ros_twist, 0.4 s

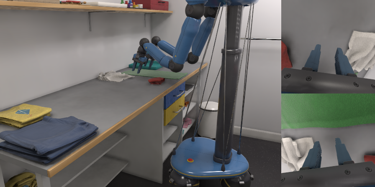R 555 -119 899, 34 0 -94, -94 0 -34, 36. L 555 85 898, 34 0 -94, 94 0 34, 36. Base. Camera -333 1706 1273, 45 -85 -29, -89 -46 -2

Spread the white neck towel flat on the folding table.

right_twist: {linear: {x: -0.001, y: 0.002, z: -0.018}, angular: {x: 0.00, y: 0.00, z: 0.00}}
right_gripper: {position: 0.036}
left_twist: {linear: {x: 0.000, y: 0.001, z: -0.018}, angular: {x: 0.00, y: 0.00, z: 0.00}}
left_gripper: {position: 0.036}
cmd_vel: {linear: {x: 0.000, y: 0.000}, angular: {z: 0.000}}
